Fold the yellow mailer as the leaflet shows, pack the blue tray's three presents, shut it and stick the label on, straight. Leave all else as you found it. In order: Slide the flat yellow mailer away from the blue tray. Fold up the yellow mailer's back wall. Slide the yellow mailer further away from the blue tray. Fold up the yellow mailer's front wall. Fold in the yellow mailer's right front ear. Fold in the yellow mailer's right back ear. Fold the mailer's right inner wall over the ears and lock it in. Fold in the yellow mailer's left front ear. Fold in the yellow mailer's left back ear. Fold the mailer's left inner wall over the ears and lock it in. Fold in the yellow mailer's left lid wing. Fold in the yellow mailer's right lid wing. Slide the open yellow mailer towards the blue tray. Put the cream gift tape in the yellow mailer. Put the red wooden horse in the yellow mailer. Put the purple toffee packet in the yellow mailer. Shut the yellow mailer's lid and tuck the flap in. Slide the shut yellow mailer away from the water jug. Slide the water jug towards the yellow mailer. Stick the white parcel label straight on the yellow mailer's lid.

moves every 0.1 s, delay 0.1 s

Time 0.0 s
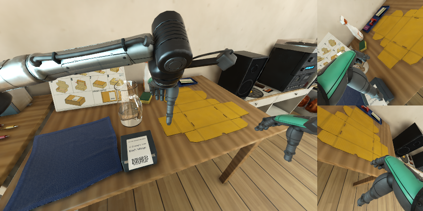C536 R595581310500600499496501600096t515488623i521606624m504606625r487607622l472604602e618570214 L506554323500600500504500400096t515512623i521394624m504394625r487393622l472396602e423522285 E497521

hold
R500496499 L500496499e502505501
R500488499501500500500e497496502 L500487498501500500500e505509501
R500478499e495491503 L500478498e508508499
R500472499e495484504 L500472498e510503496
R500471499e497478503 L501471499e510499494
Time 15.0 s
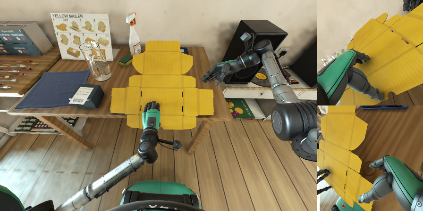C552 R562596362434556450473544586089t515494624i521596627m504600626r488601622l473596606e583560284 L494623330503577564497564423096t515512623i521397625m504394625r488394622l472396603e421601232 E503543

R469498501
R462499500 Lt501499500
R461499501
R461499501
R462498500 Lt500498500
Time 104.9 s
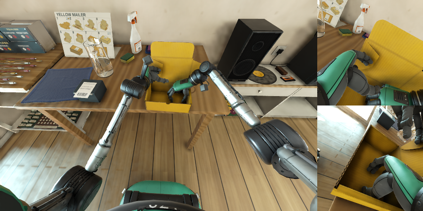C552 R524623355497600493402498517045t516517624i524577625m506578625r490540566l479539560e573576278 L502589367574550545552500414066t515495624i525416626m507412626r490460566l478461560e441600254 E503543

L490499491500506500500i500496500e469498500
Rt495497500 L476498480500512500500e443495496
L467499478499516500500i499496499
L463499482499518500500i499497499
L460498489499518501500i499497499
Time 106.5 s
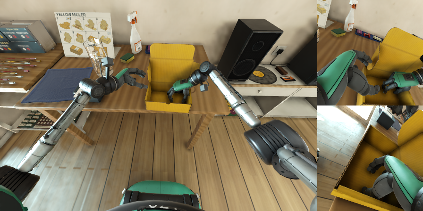C552 R524622354497600492402499518053t512513624i524580625m507584626r490540566l479539560e573576278 L480587354584552516519500402066t515493624i524413625m507412626r490460566l478461560e401587252 E503543

R511446495498505499500t503497500m499499499 L479507470499518522500t500496500i500503500m500502500r501500500
R526456489495511497500t505503500m500491499 L492506473499517524500t500499500r500500501
R540469486491517496500t504505500 L510506479500515525500t500498500i500502500m500501500r499500500
R545480489488521500500 L530505487502513526500t500501500i500501500m500502500
R541486494486523506500t501501500 L545505491504511526500
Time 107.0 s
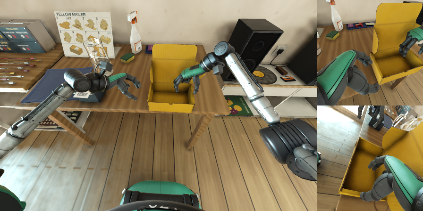C552 R534601350499599486405504532070t514504624i524588625m506590626r490540566l479539560e583573276 L474592341558582495489501401059t515489624i524416625m506415625r490460566l479461560e390574255 E503543

R534489499486523511500 L551504496506511526500t500501500
R530491501487523514500 L551504501507512525500
R527492502488523516500 L542506515507516522500
R527493502488523516500 L531508532507520517500
R526494502488523516500 L520519538506520512500
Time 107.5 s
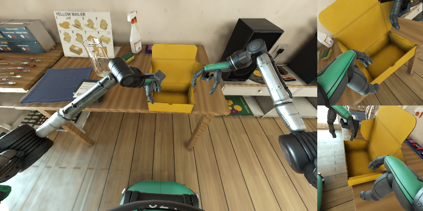C552 R550594348471591469426499567069t515505624i524588625m507589626r490540566l479539560e591574269 L495595341516599496467501406058t515490624i524417625m506417625r490460566l479461560e410576277 E503543

R526494502488523515500 L514533534505518509500
R522494503490524515500e511507482 L508548521503512505500
R518493506492525515500 L503557509502505501500
R512493509495526514500 L500550501
R506494512497527512500 L498532499
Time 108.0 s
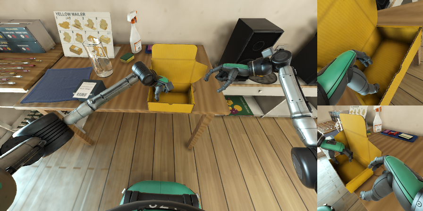C552 R561590351435572474461498592069t515505624i524588625m507589626r490540566l479539560e596577260 L502613354499600500444500417058t515490624i524417625m506417625r490460566l479461560e421576283 E503543

R502494514498528511500 L498518500
R501494515499528511500 L499515500
R498496520499526511500 L499512499
R493500528499523511500 Lt500498500
R480508528499512508500
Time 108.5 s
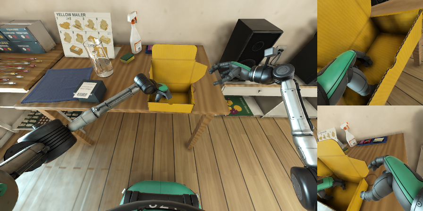C552 R562586360417556509509498600069t515505624i524588625m507589626r490540566l479539560e594585252 L502622355500600501444501417059t514491624i524417625m506417625r490460566l479461560e422579281 E503543

R465515521500498503500 Lt501498501
R468514511500493500500 L498512499
R484506505 Lt501497501
R497501501500499500500 Lm500499501
Lt501496501
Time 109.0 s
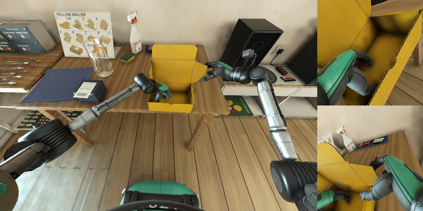C552 R550590369414550512514500599069t515505624i524588625m507589626r490540566l479539560e587587257 L502622355500600501444501417059t515491624i524417625m506417625r490460566l479461560e422578281 E503543

hold
hold
L499513499499500500500
Lt501498500
L498513499499499500500t501496500i500502500m500502500
Lt501491499i500504500m500504500r500500497l500500498
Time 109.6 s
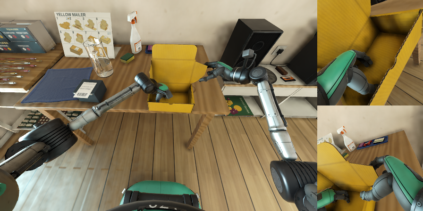C552 R550590368414550512514500599069t515505624i524588625m507589626r490540566l479539560e587587257 L502622355500600500444500417059t515491625i524417625m506418625r490460566l479461560e423578282 E503543

Lt501487499i500506500m500506499
Lt501489499i500505500m500504500r500500497l501500497
R501501490 Li500504500m500501500r500500497l501499497
R503500474 Lt501495500i500503500m500498500
R500500463500503500500 L498512498499500501500t500498500i500502500m500497500r500500497l500500498
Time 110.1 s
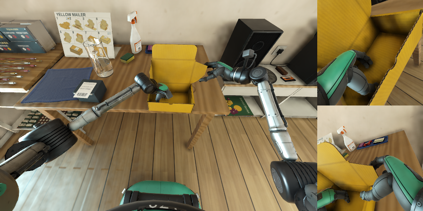C552 R551590367414550512514500599069t515505624i524588625m507589626r490540566l479539560e588588255 L502622355500600500444500417052t515487624i524418625m506422624r490460562l479461556e423578281 E503543

R494500461500506500500 Lt500499500i500501500r500499498l500499498
R482501468499510500500 Lt500500501m500498501r500499499l500499500
R470500476499514500500m500497499 Lt501500501i500500501m500498501r500499501l500500501
R461498489500517501500 Lt501501501r500500502l500501502
R457496501500518501500i500496501m500497500 Lr500500503l500501502
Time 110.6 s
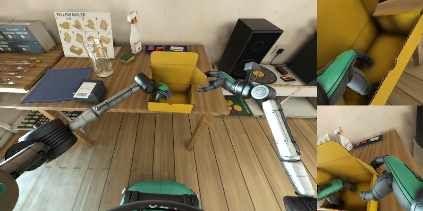C552 R545590350417551525529500596071t515505624i524592625m506590625r490540566l479539560e588594235 L502622355500600500444500417053t514487624i524418625m506420625r490459560l479460555e422578282 E503543

R459496513500518501500i500494501m500500501 Lt501501500i500499500
R463498522500518500500e452512516 Lm500498500r500500502l501500502
R468501529500518500500i501494501m500501500e462505522
R472503533500518500500i501496500e469500526 Lt501502500
R481503526500513500500i501498500e478498521 Lr500500501
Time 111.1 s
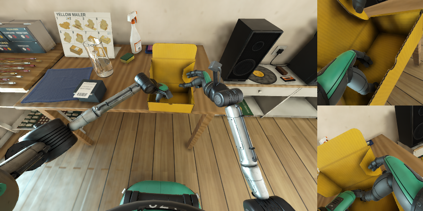C552 R528589357430550551558500581068t515505624i523587626m506589626r490540566l479539560e567601238 L502622355500600500444500417053t514486624i524418625m506419625r490459564l479461558e423578282 E503543

R491502513i501501500e490499511
R505500494500497500500e519498498
R516497479500489500500i501503500e544495486
R526495472500485499500i501504500e558489480 Ll500500501
R531496473500483500500
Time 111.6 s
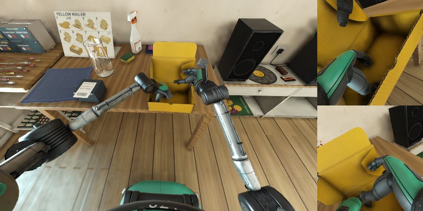C552 R526588359432550555563500578067t515505624i524585626m506589625r490540566l479539560e570600240 L502622355500600500444500417053t515487624i524418625m506419625r490459564l479461558e423578282 E503543

R536497479499482500500i500504499
R540497485499483500500i500502499
R531497492500488500500i499500500
R515498497500494500500
hold
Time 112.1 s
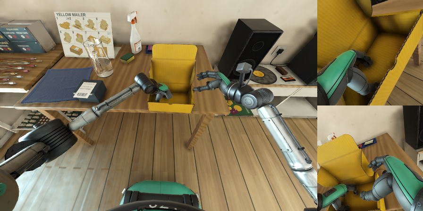C552 R542587348421550535540500592069t515505624i524589625m506589625r490540566l479539560e598589232 L502622355500600500444500417053t514487624i524418625m506419625r490459565l479461559e422578282 E503543

R500500502
hold
hold
hold
R501501502
hold
